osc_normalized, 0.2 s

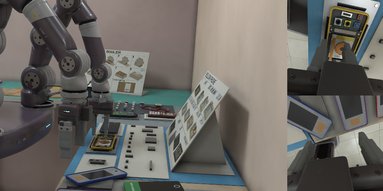R 354 -225 122, 0 0 -100, 0 -100 0, 94. L 305 184 45, 0 0 -100, 99 16 0, 34. Base. Camera 694 -1142 455, -17 97 -19, 98 18 5

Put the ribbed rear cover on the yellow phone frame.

[-0.002, -0.001, 0.001, 0.000, 0.000, 0.000, -1.00, -0.013, 0.242, 0.046, 0.007, 0.002, -0.001, -0.07, 0.000, 0.000, 0.000]
